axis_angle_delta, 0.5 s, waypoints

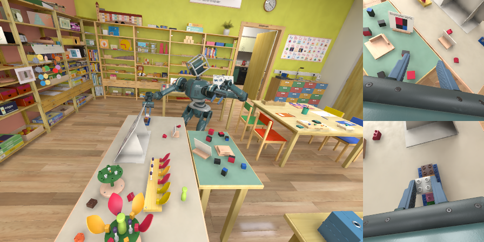R 670 -149 88, 54 46 -71, 64 -77 -1, 30. L 416 409 303, 74 -11 -67, -16 -99 -1, 56. Base. Camera 1610 866 695, -75 -49 -44, -58 81 9

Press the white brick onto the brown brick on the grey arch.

right position: 0.6 -0.2 -0.2; rotation: -0.02 -0.86 -0.52 0.4; gripper: 0.1
left position: 0.0 0.0 0.0
base: 0.0 0.0 0.0
